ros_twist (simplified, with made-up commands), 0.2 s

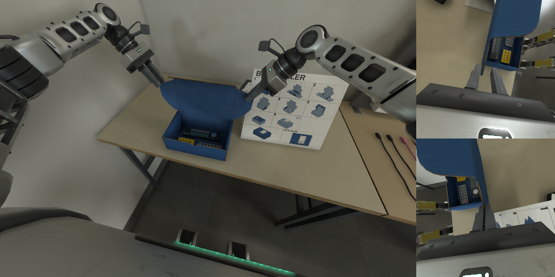R 555 -40 997, 0 56 -83, 100 -2 -1, 2. L 561 298 1015, -1 -56 -83, -100 2 0, 24. Base. Head 12 52. Camera 114 15 1293, 61 13 -78, 20 -98 0

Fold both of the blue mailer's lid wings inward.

right_twist: {linear: {x: 0.000, y: 0.000, z: 0.000}, angular: {x: 0.00, y: 0.00, z: 0.00}}
right_gripper: {position: 0.000}
left_twist: {linear: {x: 0.000, y: -0.045, z: -0.070}, angular: {x: 0.01, y: 0.03, z: 0.00}}
left_gripper: {position: 0.024}
cmd_vel: {linear: {x: 0.000, y: 0.000}, angular: {z: 0.00}}
head: {pan: 0.00, tilt: 0.00}
